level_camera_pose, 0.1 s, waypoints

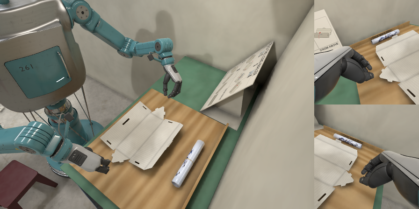R -158 580 269, 24 91 35, 82 1 -57, 8, tips 15 35 124, 22 58 125, 4 58 125. L 76 579 605, -24 91 -35, -82 0 57, 7, tips 15 -36 125, 21 -58 125, 4 -58 125. Camera 673, 3 73 68, 100 -4 0
R460645317524591535582501443008t500500500i500500500m500500500 L519645401476591465418500557007t500500500i500500500m500500500

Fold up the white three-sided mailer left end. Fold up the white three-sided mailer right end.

R460654317524591534582500443008t501500500i499500499 L519654401476591466418500557008
